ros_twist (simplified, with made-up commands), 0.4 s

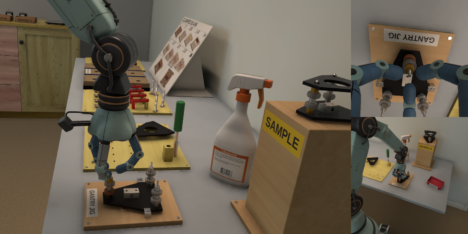R 369 -186 71, -1 0 -100, 56 83 0, 21, tips 0 -18 133, 16 9 133, -16 9 132. Base. Camera 204 -803 440, 41 84 -34, 91 -40 10

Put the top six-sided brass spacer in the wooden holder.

twist: {linear: {x: -0.002, y: 0.000, z: -0.045}, angular: {x: -0.01, y: -0.02, z: -0.19}}
gripper: {position: 0.012}
thumb: {thumb_x: 0.000, thumb_y: 0.012, thumb_z: 0.000}
index: {index_x: -0.011, index_y: -0.005, index_z: 0.000}
middle: {middle_x: 0.011, middle_y: -0.005, middle_z: 0.000}
cmd_vel: {linear: {x: 0.000, y: 0.000}, angular: {z: 0.000}}
